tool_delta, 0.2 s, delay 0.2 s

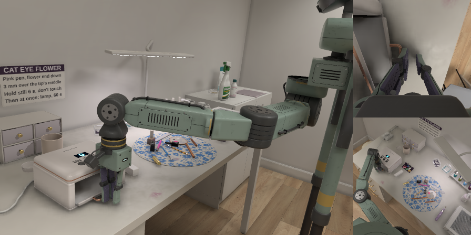R -138 433 675, 1 100 0, 82 -1 -58, 16. Base. Camera 458, 2 28 96, 100 -9 0

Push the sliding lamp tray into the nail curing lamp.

R500503496500500500540 B500500500
